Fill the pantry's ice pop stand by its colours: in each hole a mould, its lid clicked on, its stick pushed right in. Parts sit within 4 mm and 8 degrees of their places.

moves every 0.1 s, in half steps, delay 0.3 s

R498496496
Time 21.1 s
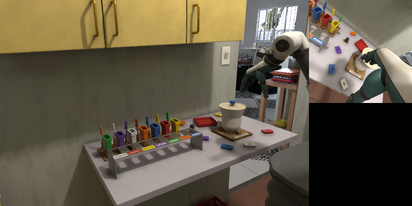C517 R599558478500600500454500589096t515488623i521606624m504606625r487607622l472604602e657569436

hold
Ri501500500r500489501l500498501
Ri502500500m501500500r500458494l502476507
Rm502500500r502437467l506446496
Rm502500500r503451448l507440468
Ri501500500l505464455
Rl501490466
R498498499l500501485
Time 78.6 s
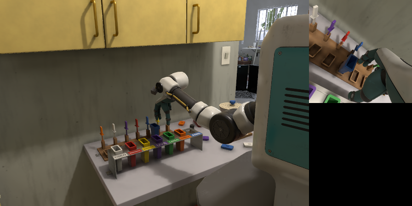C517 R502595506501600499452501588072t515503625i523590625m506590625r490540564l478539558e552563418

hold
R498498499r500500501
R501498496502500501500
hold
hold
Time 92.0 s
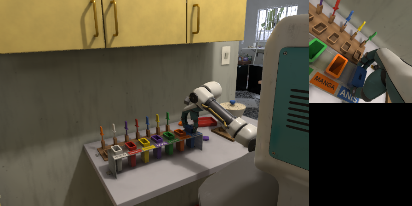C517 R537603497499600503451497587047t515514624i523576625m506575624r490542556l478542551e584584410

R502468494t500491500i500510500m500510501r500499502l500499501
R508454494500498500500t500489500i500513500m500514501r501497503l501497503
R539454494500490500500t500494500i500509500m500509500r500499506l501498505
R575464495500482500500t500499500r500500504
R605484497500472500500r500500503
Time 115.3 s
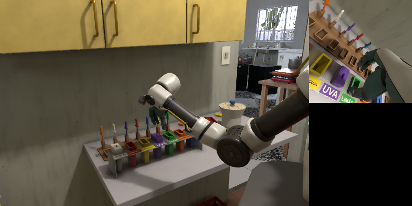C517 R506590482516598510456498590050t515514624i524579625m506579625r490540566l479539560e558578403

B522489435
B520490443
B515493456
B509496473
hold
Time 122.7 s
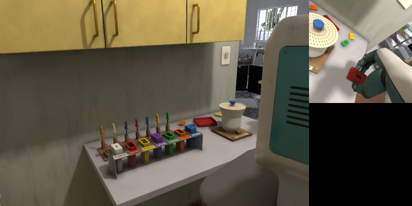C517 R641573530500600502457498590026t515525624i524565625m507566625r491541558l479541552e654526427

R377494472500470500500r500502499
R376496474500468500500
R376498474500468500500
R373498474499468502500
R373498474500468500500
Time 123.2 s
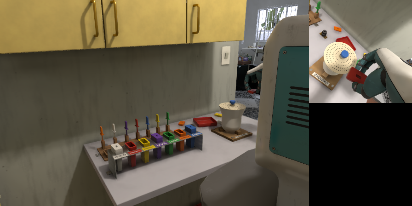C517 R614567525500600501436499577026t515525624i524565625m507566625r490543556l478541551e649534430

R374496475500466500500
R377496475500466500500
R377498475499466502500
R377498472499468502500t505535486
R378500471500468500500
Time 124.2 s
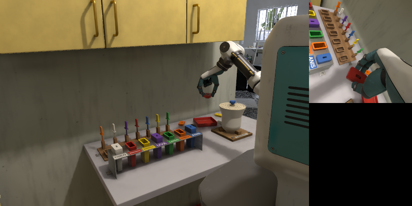C517 R555568513498600500405498532026t516525624i524566625m507566625r490543556l478541551e602556440

R399530434500468500500
R402532430500468500500
R402534430500468500500
R402534430500470500500
R400534429500470500500
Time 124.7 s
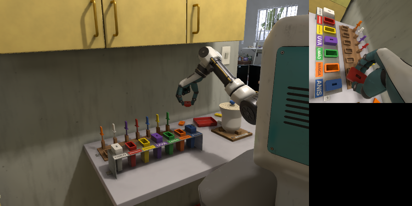C517 R530575499499600500400499506026t516525624i524566625m507566625r490543556l478541551e582562435

R400534429500470500500
R402534430500470500500
R402534430500472500500
R402532430500474500500
R400534429502474501500
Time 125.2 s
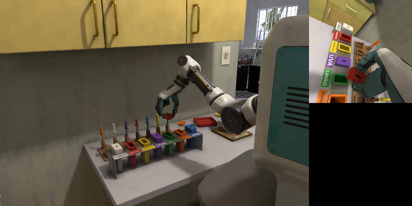C517 R506585483499600499402499481026t516525624i524566625m507566625r490543556l478541551e564565426

R403534429502474501500
R404532430500476500500
R409530434500478500500
R426524445500482500500
R447516461502486501500
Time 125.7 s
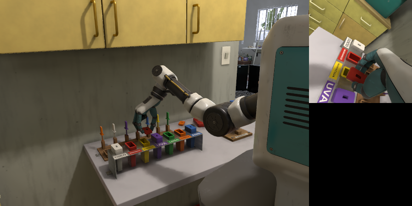C517 R483593467499600499408499460026t516525624i524566625m507566625r490543556l478541551e547561416

R471506478
hold
R498498496
hold
hold
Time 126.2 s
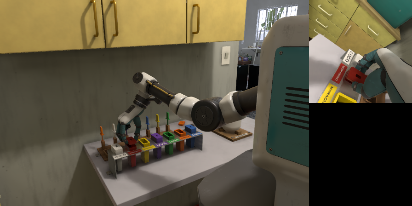C517 R471598459499600499413499452026t516525624i524566625m507566625r490543556l478541551e540556413

hold
hold
R501498498
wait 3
R497496500499500502500
R496498502496500502500
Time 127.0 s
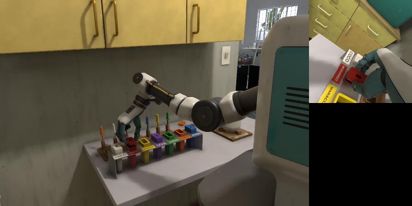C517 R471598459499600499412499452026t516525624i524566625m507566625r490543556l478541551e540557413

R497504503
R500510500
R500516497
R500516497
R500510497
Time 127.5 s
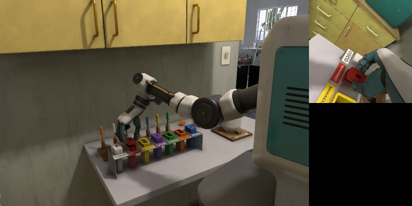C517 R470599460498600497412497452026t516525624i524566625m507566625r490543556l478541551e540555414

hold
R501502496
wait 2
R501516496
R501530496
R501538496
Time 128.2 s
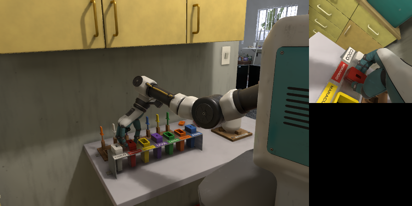C517 R470601460498600498412497452026t516525624i524566625m507566625r490543556l478541551e540555414

R501546496
R501544496
hold
hold
R503526497t501519495i498492498m499492497
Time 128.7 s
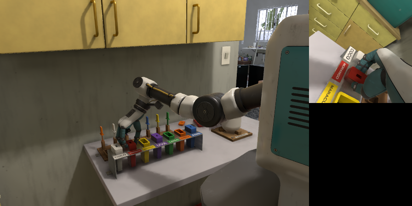C517 R470602460497600499412497452026t517524624i524565625m507564624r490543556l478541551e540554415

R503512497t500501500i500500501m500500501
R503500497t500498500i500502500m500502500
R503488497t500496500i501504500m500504500
R501472496t500491500i500511500m500511500r500499502l500499502
R506458492t499490500i500513500m500513501r500496503l500499504
R525456477t499495500i499509500m500509501r500499505l500499503
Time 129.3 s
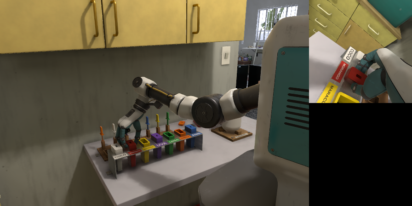C517 R470602460498600497412497452031t516521624i524567625m507567624r490543556l478541551e540555414

R545466462r500499503l501498503
R552484457r500501505l501498503
R545498465l501499503
R528506476r500501503
R512502489r500500502l500500502
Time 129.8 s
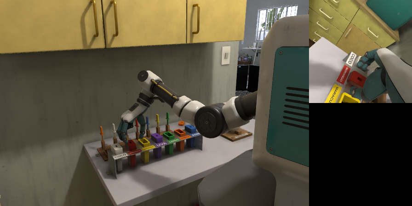C517 R477594455498600498412497452051t516513624i524580625m507579625r490541562l479539556e543564409

hold
Rr500499501
Rr500499501
B500499501
B499495503
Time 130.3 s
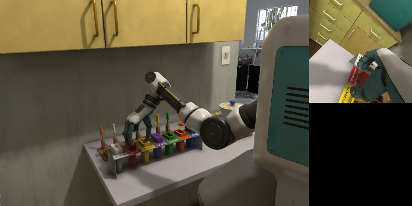C517 R481596452498600497412497452051t515513624i524580625m507579625r490541565l478538559e545568406

B497490508
B495484512
B493478517
B492472521
B491467525
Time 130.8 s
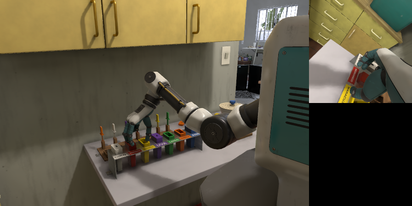C517 R481596452498600497413497450051t515513624i524580625m507579625r490540566l478538559e547568408

B490463528
B488459531
B487455534
B487452536
B487450538
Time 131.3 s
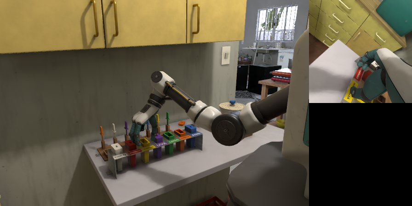C517 R488596452498600497418497442051t515513624i524580625m507579625r490540566l478538559e558568413

B486448539
B486448540
B486447540
B486448540
B486448539
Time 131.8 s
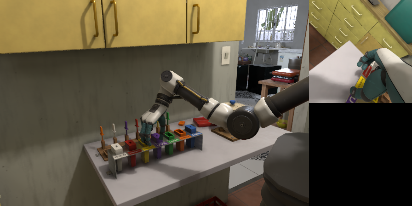C517 R498596452499600497427497431051t515513624i524580625m507579625r490540566l478538559e572568424

B487451537
B487452536
B488456534
B488458532
B490463528
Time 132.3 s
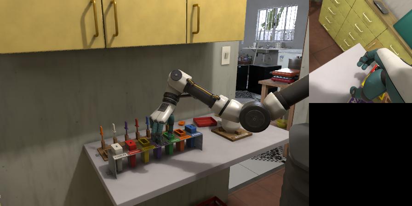C517 R507595454499600497437497422051t515513624i524580625m507579625r490540566l478538559e584568436

B491468524
B492473520
B493478517
B496484512
B497490508
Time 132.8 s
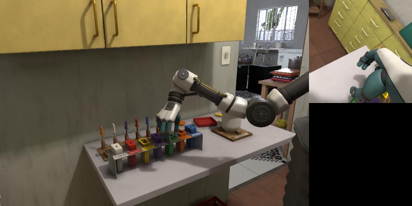C517 R513596456499600497445497416051t515513624i524580625m507579625r490540566l478538559e592568445

hold
hold
hold
R511494515500502500500
R524492536500506500500
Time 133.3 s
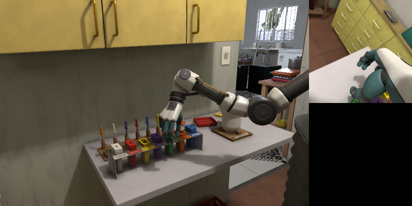C517 R515596456500600497448497415051t515513624i524580625m507579625r490540566l478538559e593568448

R543488564500510500500
R554486582500512500500
R564484598500516500500
R566482602500518500500
R567482603500518500500
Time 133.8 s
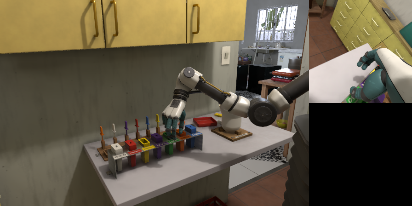C517 R521594467499600497443497418051t515513624i524580625m507579625r490540566l478538559e598571455

R564482604500520500500
R566482605501520498500
R567482603501520498500
R567482603501520498500
R566482602500522500500
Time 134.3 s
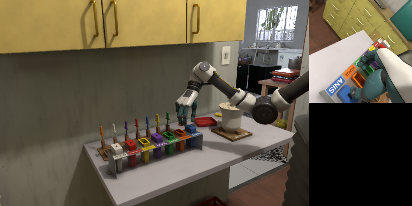C517 R536591492499600497431497428051t515513624i524580625m506579625r490540566l478538559e613575476

R567482603500522500500
R567482603502522501500
R567482603502522501500
R566484602500522500500
R566486602500524500500
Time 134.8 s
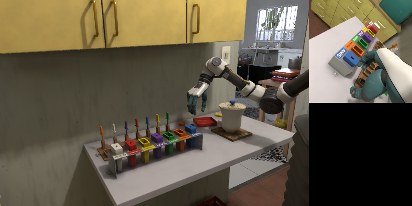C517 R552587517499600498419497441051t515513624i524580625m506579625r490540566l478538559e633570497

R569492602501524498500
R573502600501522498500
R576518593500520500500
R579536587502522501500
R579552577502522501500
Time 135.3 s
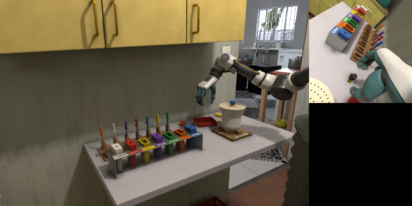C517 R568585542499600498410498457051t515513624i524580625m506579625r490540566l478538559e651559510

R578562568503520500500
R578570566501520498500
R575572563501520498500
R575572563500520500500
R575570560502518501500
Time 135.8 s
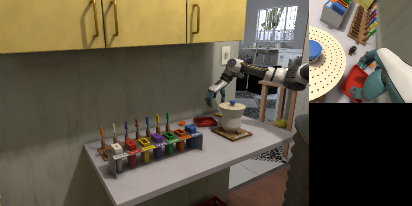C517 R587598561498600499404498473051t515513624i524580625m506579625r490540566l478538559e666551514

R572566558503516500500
R559554547503512500500
R543540533501508498500
R522520514
R509504502500502500500
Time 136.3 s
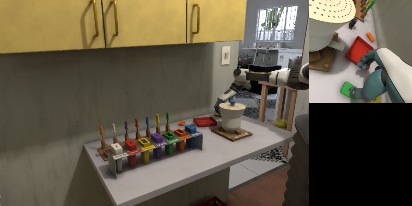C517 R604615576498600500401498487051t515513624i524580625m506579625r490540566l478538559e667552514

hold
hold
hold
hold
hold
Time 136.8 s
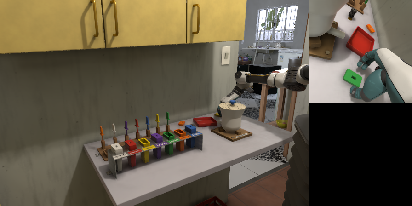C517 R607618579498600500401498489051t515513624i524580625m506579625r490540566l478538559e665553514

hold
R500494494
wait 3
R500510497500498500500t500505500i500495500m500495500
R500522497500496500500
R498530496t500505500i500495500m500495500
R500526494t500504500i500496500m500495500
R501518496i500496500m500495500
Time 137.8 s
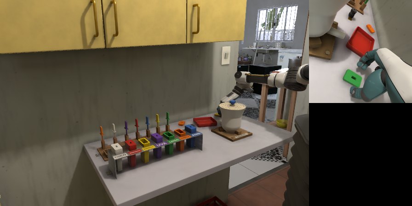C517 R607620579498600499401498488044t515517624i524576625m506575625r490540566l478538559e662554513

Rt499503500i500496500m500495500
R502498494t499503500i500496500m500495500
R502494494t500503500i500496500m500495500
Rt500503500i500496500m500495500
Rt500499500i500496500m500501500
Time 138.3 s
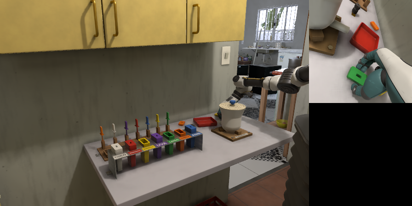C517 R606625579498600499401498487033t515521624i524570625m506569625r490540566l478538559e657555513

Ri500496500
R501492496t501513498i499495499m500493498r500500499l501501499
R501476496t503528493i498490497m499486495r500500497l501501498
R501454496500498500500t504537486i498485494m499482492l501500497
R501422496500496500500i498484494r500500497l501500497
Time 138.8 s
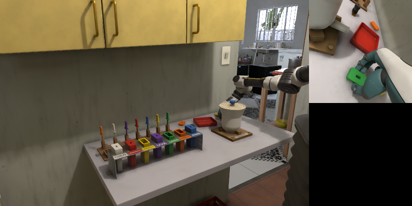C517 R606625579498600499401498487031t515520624i524565625m506567625r490540566l478539559e658555513

R498396493500494500500t504536487i498482494m499481492r500500497
R489380485500494500500r500500497l500500498
R475380474500494500500t503535486r500500497l500500498
R451402456500492500500
R428428440500492500500t504536486r500501497l500501498
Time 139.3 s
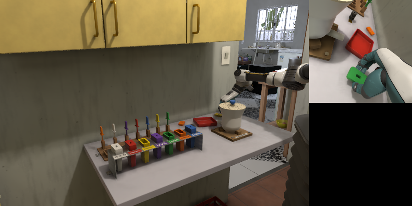C517 R606607578498600500401498484026t515524624i524565625m506565625r490540561l479539555e668548516

R410460427500492500500
R402482423500492500500
R398494422499490502500r499501499l500501499
R398498422499490502500
R399498421500490500500
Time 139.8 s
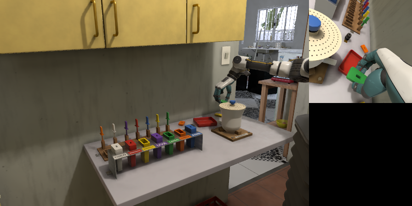C517 R591592567499600500402499479026t515524624i524565625m506565625r491541558l479540552e668547516

R401498419500492500500r500501499l500501499
R399496418500492500500
R402496418500490500500
R407496414500490500500
R413498411500490500500
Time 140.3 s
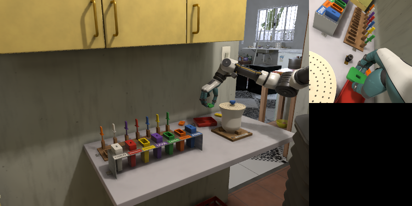C517 R567593549498600499404498471026t515524624i524565625m506565625r490542556l478542551e648562508

R418498405502492501500
R420496402502492501500
R424496397502490501500
R426496396500490500500
R427498394500490500500
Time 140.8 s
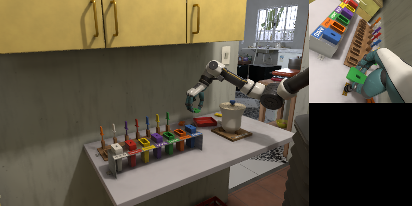C517 R545593528498600499407498464026t515524624i524565625m506565625r490542556l478542551e626571493

R427496397500492500500
R427496397500492500500
R427498397500492500500
R430504397500492500500
R435508403502494501500
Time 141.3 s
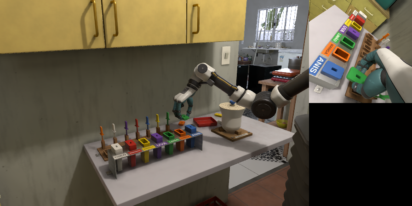C517 R527593504498600499410498457026t515524624i524565625m506565625r490542556l478542551e608573475

R450518426502496501500
R467524452502496501500
R485520477500498500500
hold
hold
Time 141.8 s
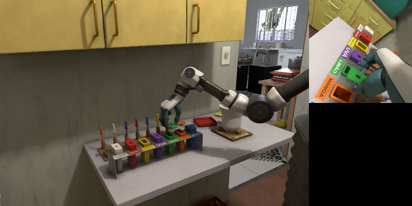C517 R512596483499600499412498452026t515524624i524565625m506565625r490542556l478542551e598570460

hold
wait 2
R503498497
hold
R503498500
hold
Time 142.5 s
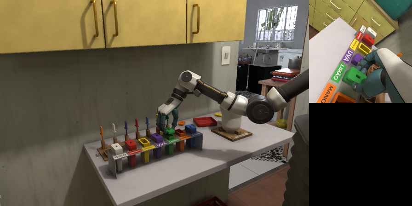C517 R511598482499600499412498452026t515524624i524565625m506565625r490542556l478542551e598570459

hold
hold
R500496497502496501500
R498498496503494503500t503536486r500501500
R500504497
R500510497
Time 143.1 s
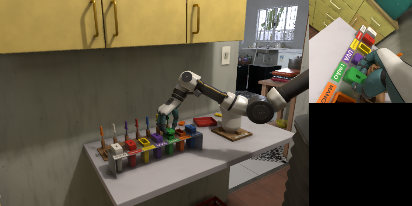C517 R511598482499600499412498452026t515524624i524565625m506565625r490542556l478542551e598570459

R501516498
R501516498
hold
R503502497
hold
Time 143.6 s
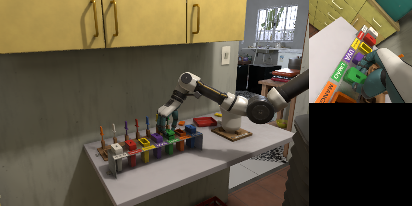C517 R511601482498600500414498449026t515524624i524565625m506565625r490543556l478542551e598570459

hold
R503516497
R503532497
R503542497
R503548497
R504550498
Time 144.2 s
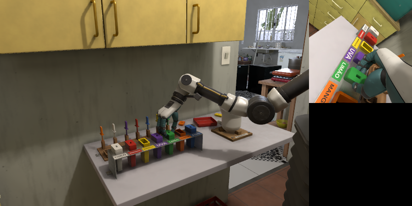C517 R510602482497600500414497450026t515524624i524565625m506565625r490543556l478542551e599571459

R503548500
hold
hold
R504528498t503529491i498488496m499487495
R504512498t501510498i499496499m500495499
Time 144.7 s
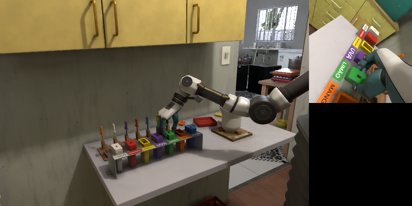C517 R510603482495600501414496450026t514523624i523564625m506563624r490543556l478542551e598570459

R503500500t500499500i500501500m500501500
R504488498t500497500i500503500m500503500
R504474498t500495500i500505500m500504500
R507460501t500485499i500518500m500519500r500498503l500498504
R522452521502504501500t500482500i500523501m500524501r500497504l500499503
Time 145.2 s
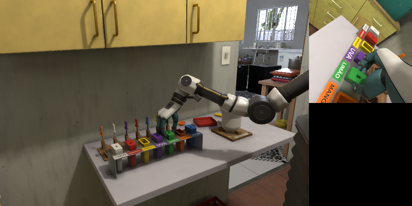C517 R510602482497600500414498449029t515521624i523565625m506565624r490543556l478542551e598571459

R539454543500510500500t500487500i500517500m500518500r500498506l501498505
R553462568500518500500t500495500l500500503
R562470578499522502500r500499503l500500503
R565482584500526500500r500500502l500500502
R567494582498528499500r500500502
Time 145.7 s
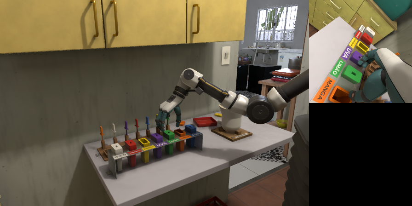C517 R515594487497600501412498453071t515503624i523589625m506589625r490540562l478540556e601572464

R562512578498530499500r500500502l501500501
R561528577500530500500r500500502l501500501
R557542572500526500500
R553546565500522500500l500499501
R541540550500518500500
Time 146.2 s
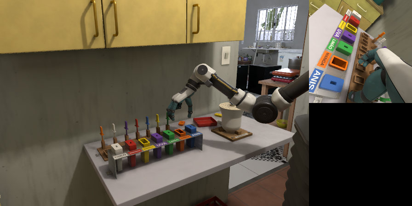C517 R530593507497600500403498474072t514503624i523590625m506590625r490540565l479540558e616577477

R529530534500512500500
R516514516
R506504505501502498500
hold
hold
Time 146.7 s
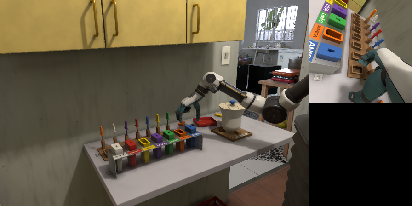C517 R540603521497600500401497489072t514503624i523590625m506590625r490540566l479539559e628579484

hold
B500499501
hold
hold
hold
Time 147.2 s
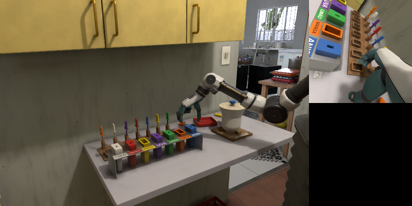C517 R540603521498600500401498489072t514503624i523590625m506590625r490540566l479539559e628579483

hold
R512494510500504500500
R525492529500508500500
R545492556500514500500
R559492573500520500500
